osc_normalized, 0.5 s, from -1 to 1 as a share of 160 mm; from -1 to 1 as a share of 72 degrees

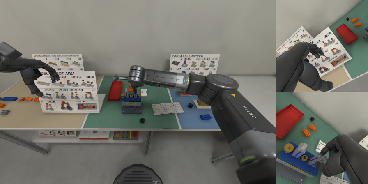R 527 17 1026, 1 -2 -100, 100 -3 1, 6, tips 17 31 124, 17 60 125, 7 45 63, -10 43 56, -22 42 51. L 365 360 1215, 0 0 -100, -100 0 0, 76, tips 15 -1 124, 24 -92 125, 6 -92 125, -10 -40 66, -22 -39 59. Base. Head 0 45. Camera 72 3 1470, 71 0 -71, 0 -100 0

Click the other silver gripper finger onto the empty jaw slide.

[-0.002, 0.001, -0.036, 0.000, 0.000, 0.000, 1.00, 0.000, 0.000, 0.000, 0.000, 0.000, 0.000, 0.000, 0.000, 0.000, 0.000, 0.000, 0.000, 0.000, 0.000, 0.000, -0.004, 0.000, 0.001, 0.000, 0.000, 0.000, -0.59, 0.000, 0.000, 0.000, 0.000, 0.000, 0.000, 0.000, 0.000, 0.000, 0.000, 0.000, 0.000, 0.000, 0.000, 0.000, 0.000, 0.000, 0.000, 0.000, 0.000]
